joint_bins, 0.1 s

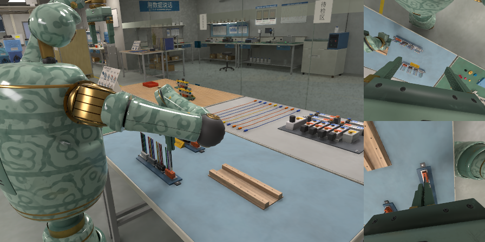R joints 70 47 -71 125 -149 124 134, 382 -185 955, 1 0 -100, -97 23 -1, 4. L joints 152 25 -93 89 -93 140 -162, 333 103 1369, 0 0 -100, 0 100 0, 110. Torso joints 341. Base. Camera -286 -863 1405, 70 63 -34, 66 -75 -6

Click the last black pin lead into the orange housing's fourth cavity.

126 129 128 128 127 126 128 0 128 128 128 128 128 128 128 255 128 128 128 128
